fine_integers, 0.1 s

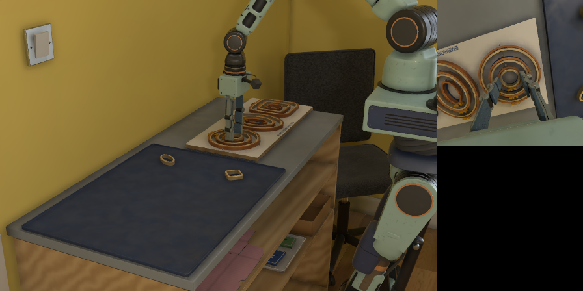R 529 -24 49, 1 0 -100, 1 100 0, 50. Base. Camera -189 1521 693, 41 -83 -38, -89 -45 0
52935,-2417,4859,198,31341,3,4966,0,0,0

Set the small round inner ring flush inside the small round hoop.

52928,-2429,4869,205,31345,4,6466,-1,-2,0
